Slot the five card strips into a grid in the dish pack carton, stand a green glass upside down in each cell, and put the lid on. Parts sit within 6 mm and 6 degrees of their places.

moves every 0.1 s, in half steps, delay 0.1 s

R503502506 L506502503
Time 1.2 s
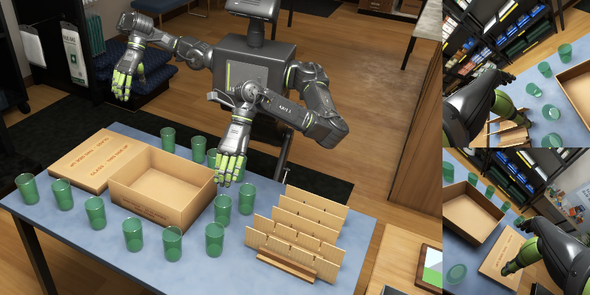C537 R433667553499600500462499407096t515488623i521606624m504606625r487607622l472604602e416642647 L513678464500600499538501592096t515512623i521394624m504394625r487393622l472396602e593664499

hold
L502500504i501500500r500511501l500502501
Li502500500m501500500r500542494l502524507
R503500506 Lm502500500r502564467l506554496
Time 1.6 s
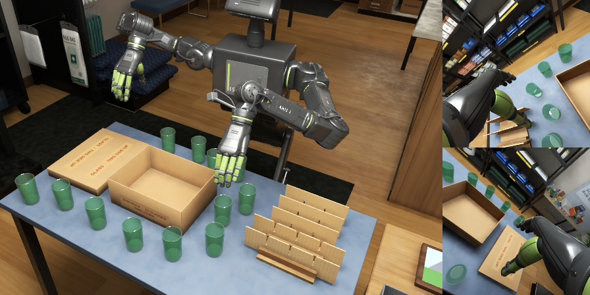C537 R433667553499600500462500407096t515488623i521606624m504606625r487607622l472604602e416642647 L513678464500600500538500592096t515512623i522395624m504394625r487400622l472398603e593664499

Li502500500r503551448l507561468
Lr502524456l505539455
Lr501504479l501511465
Ll500499483
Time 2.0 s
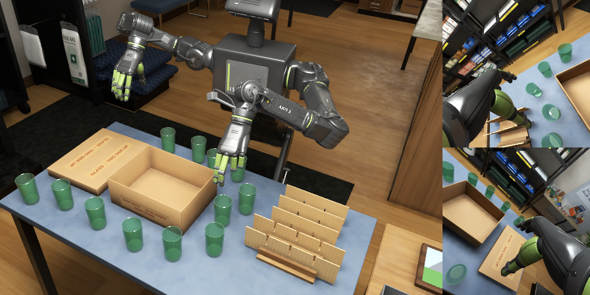C537 R433667553499600500462500407096t515488623i521606624m504606625r487607622l472604602e416642647 L513678464500600499538500592096t515512623i524395624m506394625r490461571l479462566e593664499

Lr500500498
Rm500498500 Lr500499496l501500497
Ri498500500m500481499r500489501l500498501 Lr500499496
Ri496500500m500456485r500458494l502476507 Lr500500498
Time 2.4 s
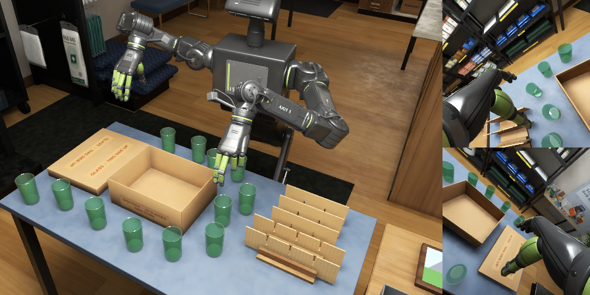C537 R433667553499600500462500407096t515488623i521606624m504601625r487604622l472604603e416642647 L513678464500600499538500592096t515512623i524395624m506394625r490460567l479461560e593664499

Ri495500500m502445462r502437467l506446496 Lr500500499
Rm502458456r503449447l507439468
Ri498500500m502482469r502476456l505461455
Rr501496479l501489465
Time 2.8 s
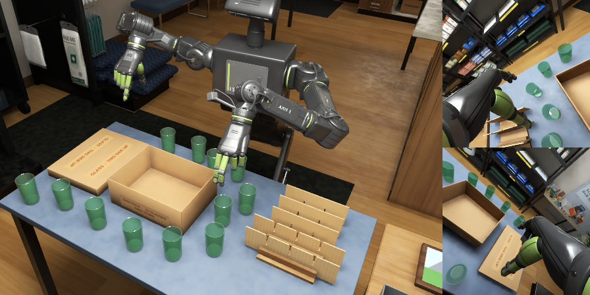C537 R433667553499600500462500407071t515488623i516604624m506544582r490540574l479538577e416642647 L513678464500600499538500592096t515512623i524395624m506394625r490460567l479461560e593664499

Rm500499494l500501483
Rm500500495r500500498
R503496506r500501496l501500497 L503496503
R503482506e503456489 L503484503e484484499
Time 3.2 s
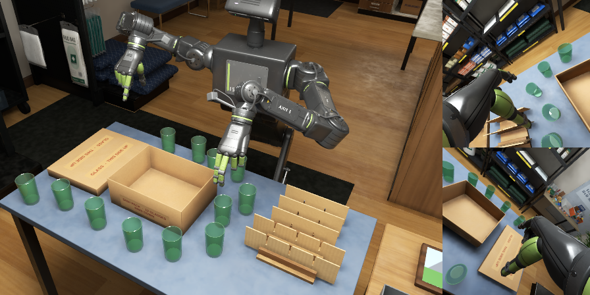C537 R433667553499600500462500407072t515488623i516605624m506544575r490539569l478539561e416642647 L513678464500600499538500592096t515512623i524395624m506394625r490460567l479461560e593664499

R503466506r500500498e503440489 L503466503e484468499
R504454504r500500499e505428489 L503454503e484458499
R504454504e505428489 L504454504e482460499
R503452506e505428489 L504452504e482458499
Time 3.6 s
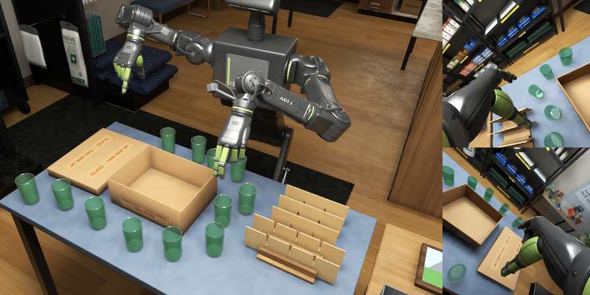C537 R433657553499600500462500407072t515488623i516605624m506544574r490540566l479539560e417632647 L513668464500600499538501592096t515512623i524395624m506394625r490460567l479461560e592655499

R503458506e503434489 L503460503e483462500
R503462506e503436489 L503464503e483464500
R503462506e504434487 L503462503e483462500
R503466506e503436489 L504466504e484464499
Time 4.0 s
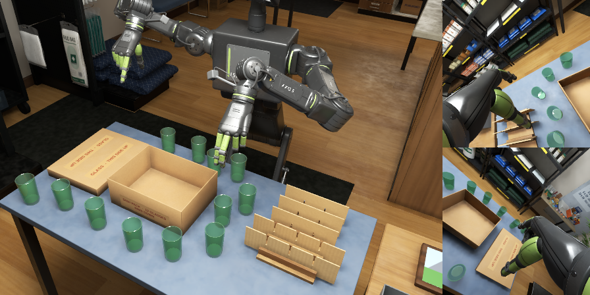C537 R433648553499600500462500407072t515488623i516605624m506544574r490540566l479539560e417623647 L513659464500600499538500592096t515512623i524395624m506394625r490460567l479461560e592645499

R503478506e501448487 L504480504e486474500
hold
hold
hold
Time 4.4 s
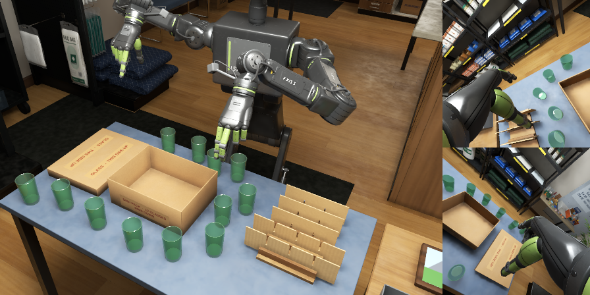C537 R433645553499600500462500407072t515488623i516605624m506544574r490540566l479539560e416621647 L513657464500600500538500592096t515512623i524395624m506394625r490460567l479461560e593642499

R504498507
hold
Rt500510501i500490501 L511508500t500490501i500514501m500511500
Rt500512501i500489501 L527526489t500488501i500515501m500512500
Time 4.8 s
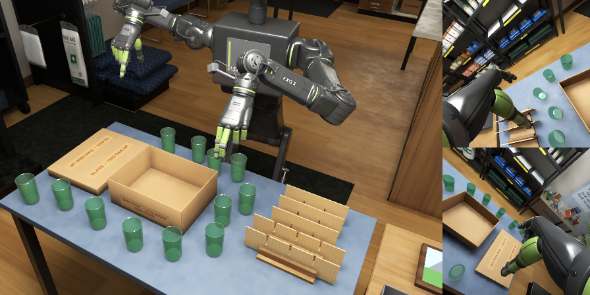C537 R433645553499600500462500407069t515490624i516603625m506544574r490540566l479539560e416621647 L513657464500600499538500592096t515510624i524398625m506396625r490460567l479461560e594643499

Rt500513501i500486501 L547550476499502501500t500487501i500513500m500512500
Rt500509500i500497500 L567572464499504501500t500488500i500511500m500512500
Rt500511501i500488501m500500499r500500499l500500499 L579586457499506501500t500487500i500512500m500512500
Rt500504500i500496500m500499500 L584590455499506501500t500488500i500512500m500512500
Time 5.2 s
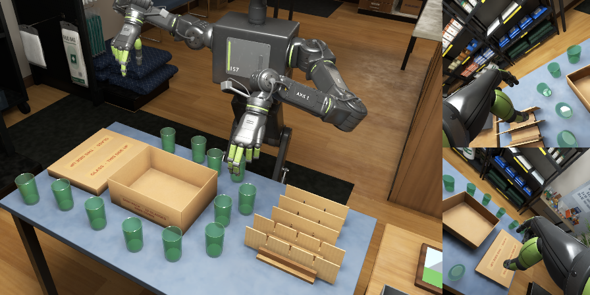C537 R433645553499600500462500407047t515505625i516590626m506544574r490540566l479539560e416621647 L526672456500600499541501591063t515493624i524417626m506413625r490460567l479461560e608652502

Rt500511500i500488500m500500499 L584588455499504501500t500489500i500512500m500512500
Rt501527496i501475496m500500497r500500497l500500498 L582588454499504501500t500490500i500512500m500512500
Rt500499500i500502500m500500501r500500501l500500501 L582590454499504501500t500490500i500512500m500512500e535528522
Rm500500501r500500501l500500501 L582592454499504501500t500490500i500506500m500511500e526524519
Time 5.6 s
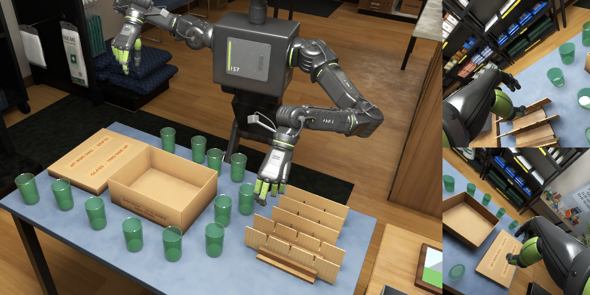C537 R433645553499600500462499407019t516523624i516571624m506544572r490540564l479539558e416621647 L543691445499600498544502590035t515480624i524432626m506428625r490460567l479461560e623659509

L582588454497504500500t500491500i500504500m500505500
L585586454497504500500t500496500m500504500
L579572457497504503500t500496500
L564552467497504503500t500495499i499504499m500504499r500500499l500500499
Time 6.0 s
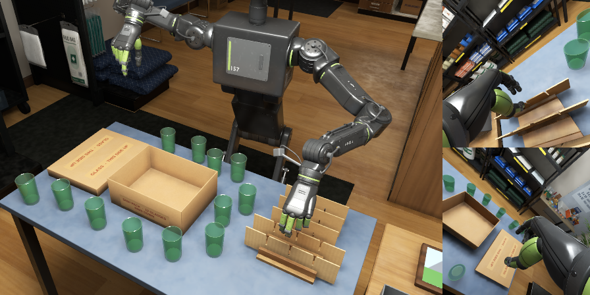C537 R433645553499600500462500407042t515508625i516586626m506544574r490540566l479539560e416621647 L561709434498600497547504588022t515473625i524436626m506435626r490460567l479461560e630663514

L543532480t500498500i500500499m500501500
L520514494i500499500
hold
hold
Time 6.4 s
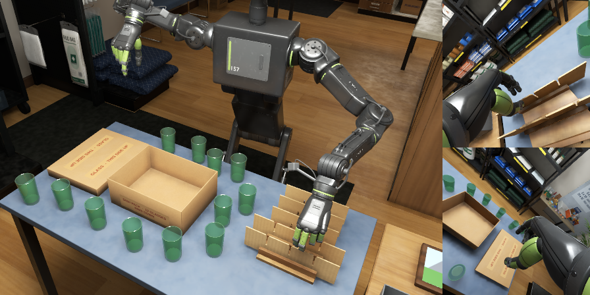C537 R433645553499600500462500407043t515507625i516586626m506544574r490540566l479539560e416621647 L566713431498600496548505588020t515470624i524435625m506436625r490460566l479461559e631664515

Ll500500501
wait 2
R506500508 L504502504
R506500511 L506502506
hold
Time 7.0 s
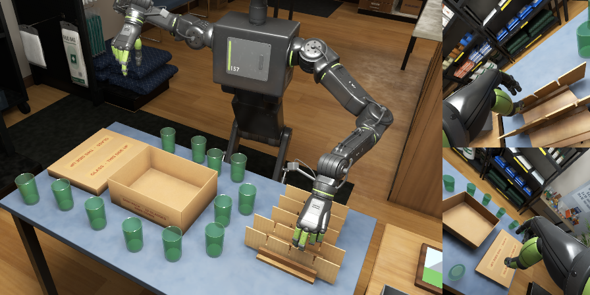C537 R433645553499600500462500407043t515507625i516586626m506544574r490540566l479539560e416621647 L566713431498600496548505588020t515471625i524435625m506436625r490460566l479461560e631664516

hold
hold
L497510500
L494522497500502500500
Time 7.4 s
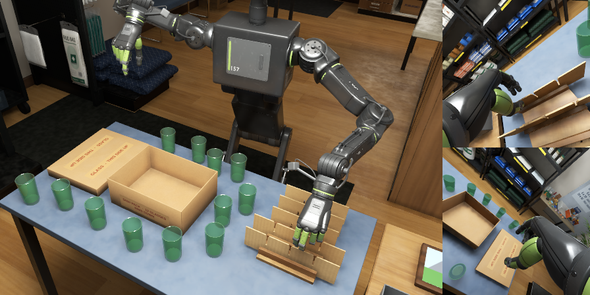C537 R434645553499600500462499407043t515507625i516586626m506544574r490540566l479539560e416621647 L566714431498600496548505588020t515471625i524435625m506436625r490460566l479461560e631664515

L496536499
L499542501t500495500i500505500m500505500
L500538503499500501500
L503528503t500495500i500505500m500505500
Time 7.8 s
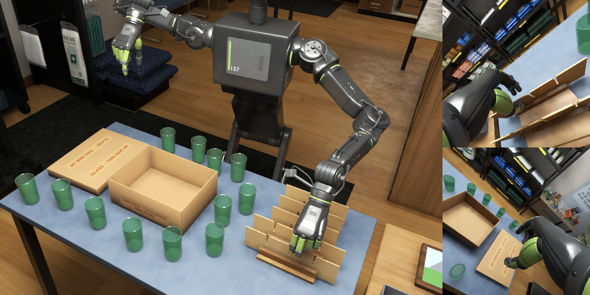C537 R433645553499600500462500407043t515507625i516586626m506544574r490540566l479539560e416621647 L565720430498600496549504587018t515470625i524436626m506437626r490460566l479461560e629667515

L503516503t500495500i500506500m500506500
Lt500495500i500505500
Lt500495500i500506500m500506500
Lt500495500i500506500m500505500
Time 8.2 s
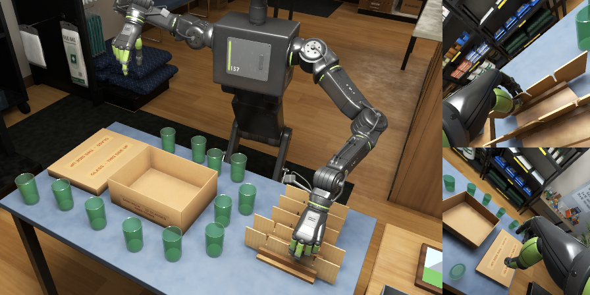C537 R434645553499600500462500407043t515507625i516586626m506544574r490540566l479539560e416621647 L565724430497600496549505587003t515462625i524444626m506445626r490460566l479461560e628669515

L504498504t500498500i500504500m500501500
L504494504t500494498i499502499m500502498l500500499
L503476503t501489496i498503498m500504497r500500497l500500497
L503452503t501486494i498505497m500506496l501500497
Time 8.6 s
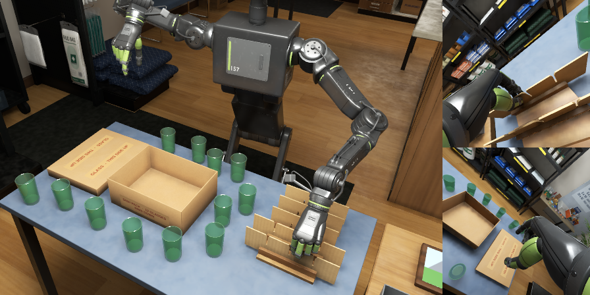C537 R434645553499600500462500407043t515507625i516586626m506544574r490540566l479539560e416621647 L565723430497600496549505587000t515462625i524447626m506446626r490460566l479461560e628668515

L502424504r500500497e482472478
L502402504t501487495i499507497m499507497r500500497l501499497
L497392506
L485398513r500500497
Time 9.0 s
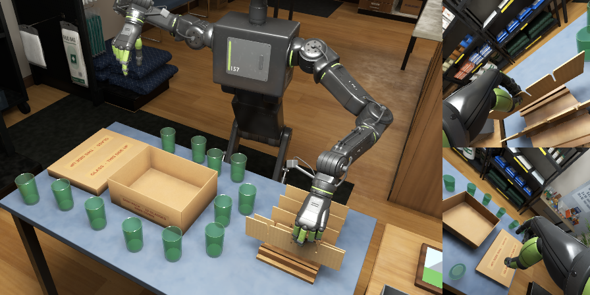C537 R434645553499600500462500407043t515507625i516586626m506544574r490540566l479539560e416622647 L565707430498600495549505587000t515460624i524446625m506447625r490460562l479461556e631662514

L453432532500496500500m500507497r500499497l500500498
L421470552500492500500
R503502506 L403496562500492500500r500499498l500500498
L397504565500492500500e426514468
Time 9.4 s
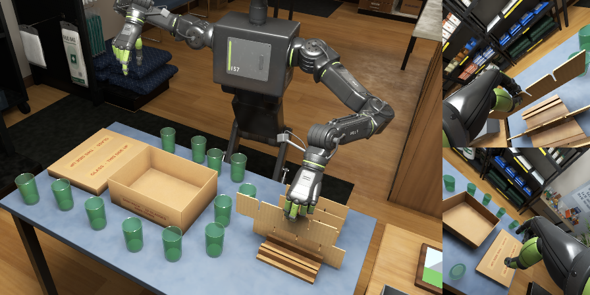C537 R434645553499600500462500407043t515507625i516586626m506544574r490540566l479539560e416621647 L552692438498600495545505589000t515460624i524447625m506447625r490459558l479460553e625659510

L394506568501492501500r500499498l500499498e416512467
L394504568501492501500
L396506569500492500500
L393506569500492500500r499499499l500499499
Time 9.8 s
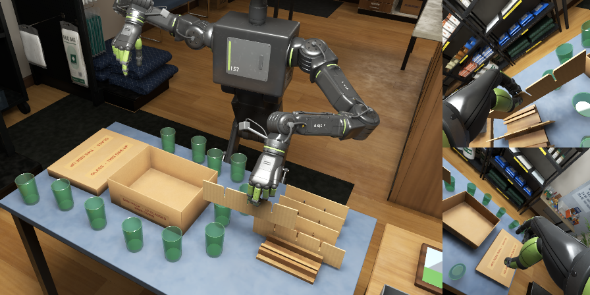C537 R434645553499600500462500407043t515507625i516586626m506544574r490540566l479539560e416621647 L528693453498600496540505592000t515460624i524447625m506447625r490459556l478459551e610662505

L393504569500490500500
L394506568500490500500e379508490
L396506566500492500500e378500498
L396504569500492500500e376498506
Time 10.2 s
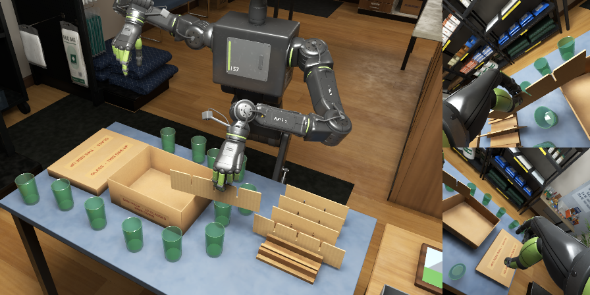C537 R434645553499600500462500407043t515507625i516586626m506544574r490540566l479539560e416621647 L504694467498600495533505594000t515460624i524447625m506447625r490458556l478458551e587664503

L396504569501492501500
L396504569501492501500
L396506569500492500500
L399506569500492500500e381468539
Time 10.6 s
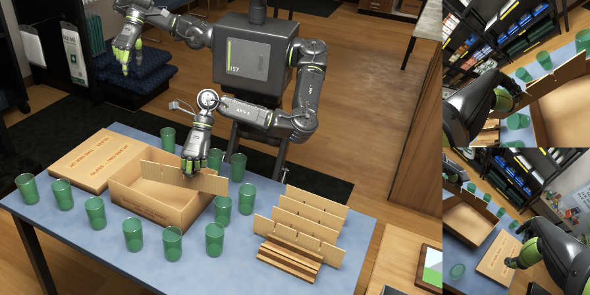C537 R434645553499600500462500407043t515507625i516586626m506544574r490540566l479539560e416621647 L480695482499600496527504596000t515460624i524447625m506447625r490458556l478458551e562664508

L419504556500494500500e407448531
L446498537499496501500e431454526
L475500520e462472517
Le480488509
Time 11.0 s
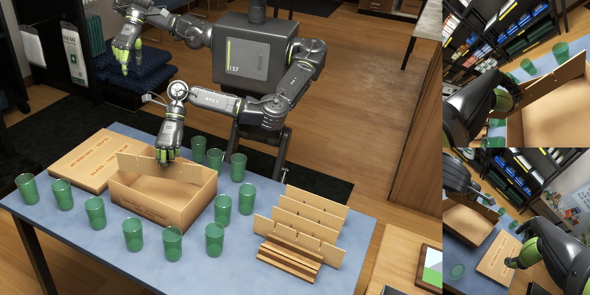C537 R433645554499600500462500407043t515507625i516586626m506544574r490540566l479539560e416621647 L463695492499600495523505597000t515460624i524447625m506447625r490458556l478458551e548654513

hold
hold
L501504501
L500510500497500500500e486498509
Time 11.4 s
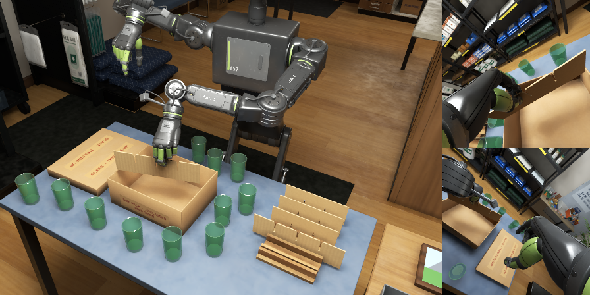C537 R434645553499600500462500407043t515507625i516586626m506544574r490540566l479539560e416621647 L463695493499600495523505597000t515460624i524447625m506447625r490458556l478458551e548654513

L501520499e487494507
L501526499497502500500e486502509
L504536501497502500500e490514510
L504548504
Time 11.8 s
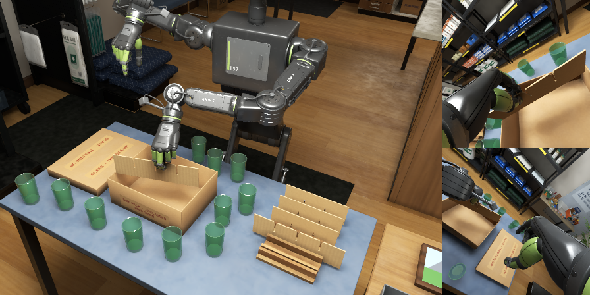C537 R434645553499600500462500407043t515507625i516586626m506544574r490540566l479539560e416621647 L462699492499600493523507597000t515460624i524447625m506447625r490458556l478458551e548653513

L504558504
L504566504t502487496i498506498m499507496r500499500
L504568504
L504564504
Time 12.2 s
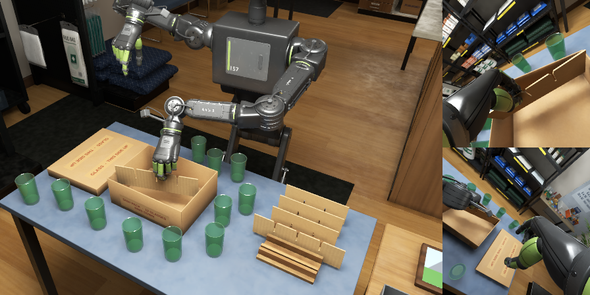C537 R434645553499600500462500407043t515507625i516586626m506544574r490540566l479539560e416621647 L462711492499600493524507597000t515460624i524447625m506447625r490458556l478458551e548660514

L504552504
L506536503
L506518503
hold
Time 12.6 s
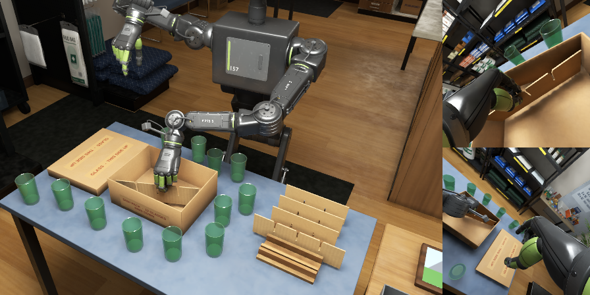C537 R434645553499600500462500407043t515507625i516586626m506544574r490540566l479539560e416621647 L462723492499600493524507597000t515460624i523446626m506447625r490457556l478458551e548666517

hold
hold
L504502501501514501500
L503506500501530501500
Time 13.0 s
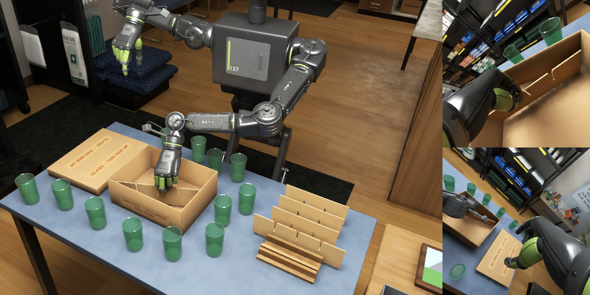C537 R433645554499600500462500407043t515507625i516586626m506544574r490540566l479539560e416621647 L462724492498600493528507596000t515460624i523446626m506447625r490457556l478458551e549666516

L504508498503534500500
L504508498503532500500
L503506500501526501500
L501506501500518500500
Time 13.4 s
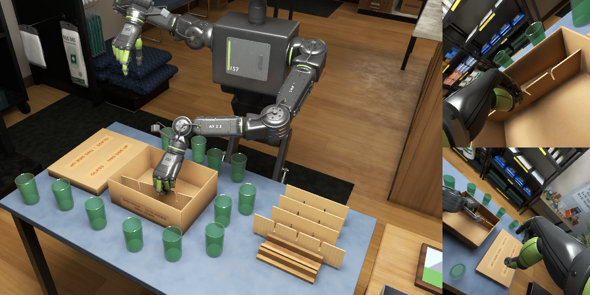C537 R434645553499600500462500407043t515507625i516586626m506544574r490540566l479539560e416621647 L462725491497600495549506587000t515460624i523446626m506447625r490457556l478458551e555667513

L504504501500510500500
hold
hold
hold
